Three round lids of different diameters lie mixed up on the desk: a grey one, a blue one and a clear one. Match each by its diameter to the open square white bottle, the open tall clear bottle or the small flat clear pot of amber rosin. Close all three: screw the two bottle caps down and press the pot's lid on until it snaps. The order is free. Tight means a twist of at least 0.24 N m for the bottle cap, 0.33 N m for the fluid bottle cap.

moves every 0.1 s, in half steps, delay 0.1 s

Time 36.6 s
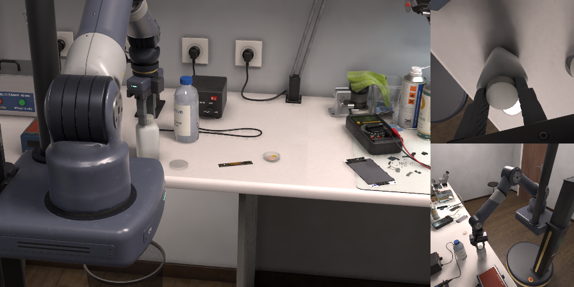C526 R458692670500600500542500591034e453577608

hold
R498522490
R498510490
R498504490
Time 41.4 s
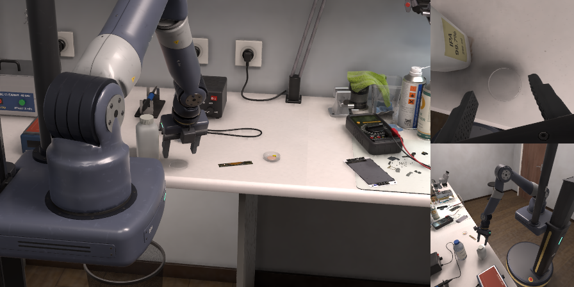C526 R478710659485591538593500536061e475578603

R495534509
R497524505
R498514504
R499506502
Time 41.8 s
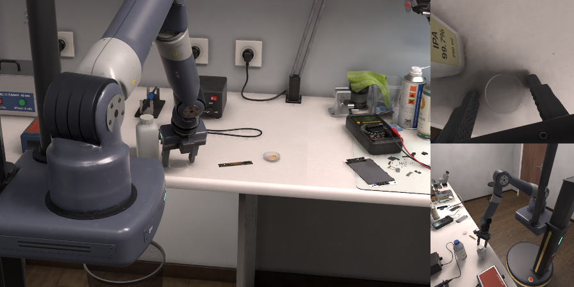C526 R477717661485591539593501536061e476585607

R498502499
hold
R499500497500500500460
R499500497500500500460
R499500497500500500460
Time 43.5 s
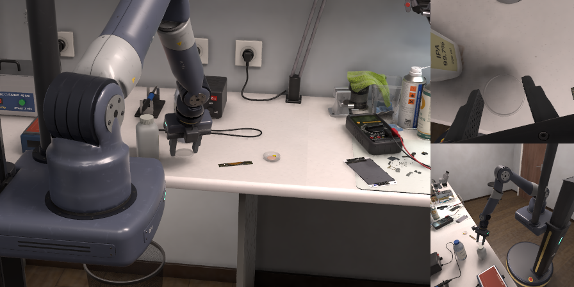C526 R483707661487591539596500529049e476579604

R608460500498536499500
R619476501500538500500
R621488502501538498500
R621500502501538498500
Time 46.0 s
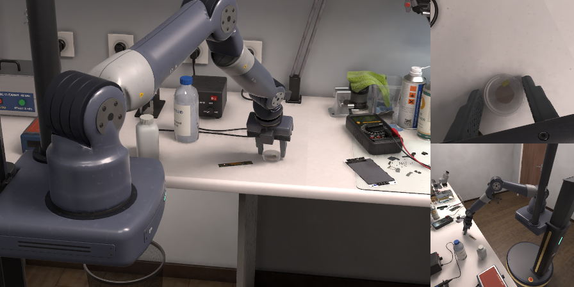C526 R539715673511591540597500474049e499601601

R497534496
hold
hold
R497520496
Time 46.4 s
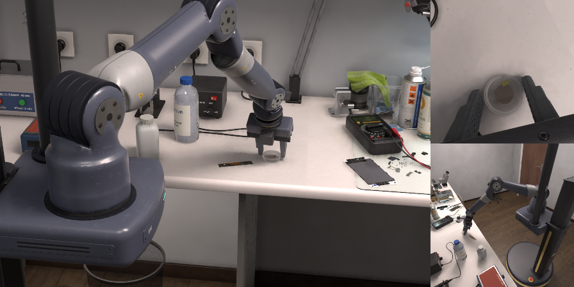C526 R539716673512591541597500474049e499602601

R497506496
R497496496
R497488496
R497486496
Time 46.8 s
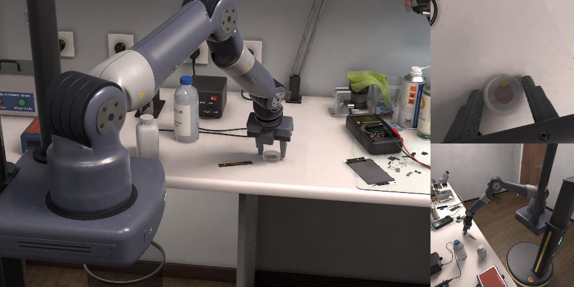C526 R539715673511591539596500474049e499601601

hold
R500496500
R500498500
hold
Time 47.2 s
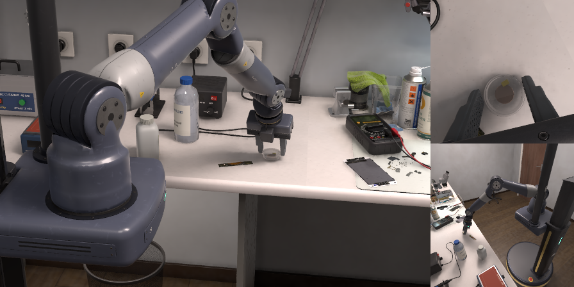C526 R539714673511591539597500474049e499600601

hold
R499504497
R499508497
R498506499
R500502500502500501517
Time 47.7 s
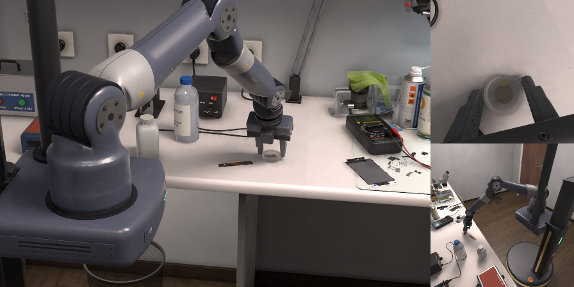C526 R539715672511591539597500474049e499601601

hold
R499500497
hold
hold
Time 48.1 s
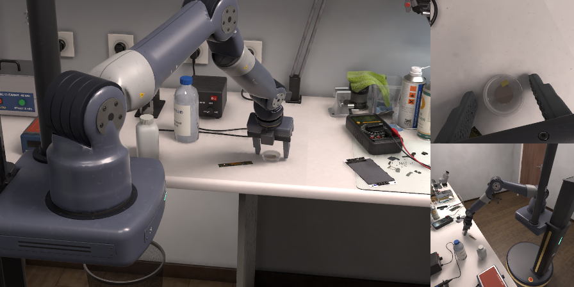C526 R539716673511591540597500474066e499601601

hold
R496480495500500500510
R494460490
R489438483
R483430473
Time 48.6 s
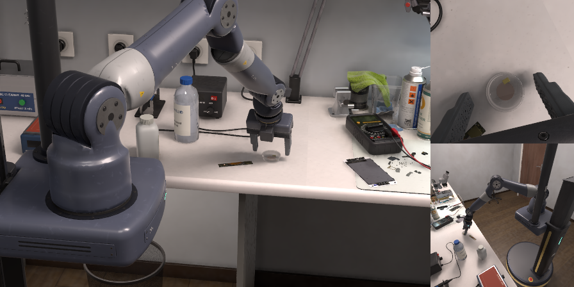C526 R538712672511591540597500474076e498597600

R478428468
R478436468
R483458473
R486480479
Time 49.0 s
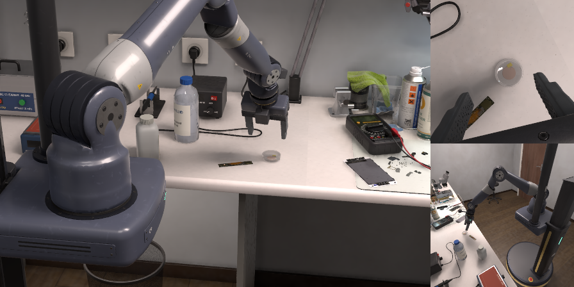C526 R534697666511591540597500474076e495581595

R492494489
hold
hold
hold
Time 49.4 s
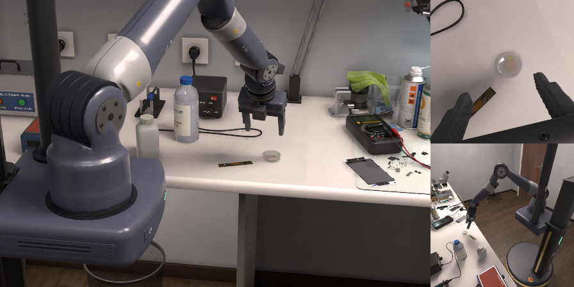C526 R533695663511591540596500474076e494578593

hold
hold
hold
hold
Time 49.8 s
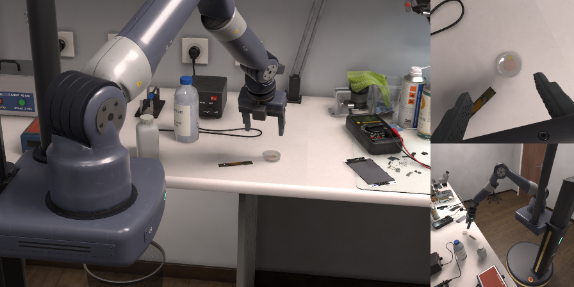C526 R533695663510591540597500474076e494578593

hold
hold
hold
hold
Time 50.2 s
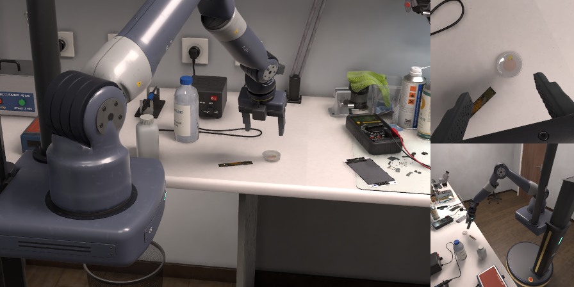C526 R533695663510591540597500474076e494578593

done
